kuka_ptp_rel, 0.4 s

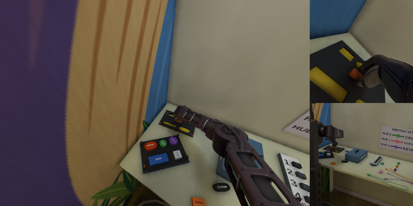R joints 74 4 -103 48 48 -52 75, 653 -5 807, 0 0 -100, 99 -15 0, 9, tips 13 27 105, 20 49 105, 5 48 106, -8 34 50, -18 33 46. Torso joints 664. Base. Camera 133 23 1394, 73 21 -65, 28 -96 0

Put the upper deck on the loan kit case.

PTP_REL {A1 4.73, A2 5.33, A3 1.07, A4 12.24, A5 1.04, A6 -4.21, A7 -0.83}
GRIP(0.0)
SET_ring({ring_x 0.1, ring_y 0.4, ring_z -1.8})
SET_little({little_x -0.4, little_y 1.4, little_z -2.0})
